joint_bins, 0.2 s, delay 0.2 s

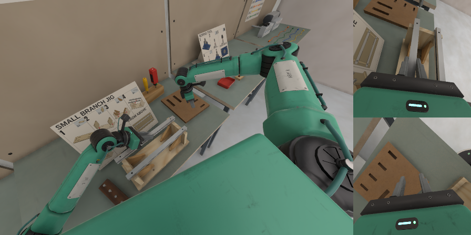R joints 94 49 -114 98 82 -87 -19, 567 -358 129, -11 -32 -94, -94 35 0, 38. L joints 25 25 -46 122 -125 69 -5, 452 -40 148, 15 -76 -64, -93 -32 16, 20. Torso joints 674. Base. Camera 123 -34 677, 55 -27 -79, -43 -90 0

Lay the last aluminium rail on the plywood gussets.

128 128 128 128 128 128 128 89 127 129 125 131 119 126 125 0 128 128 128 128
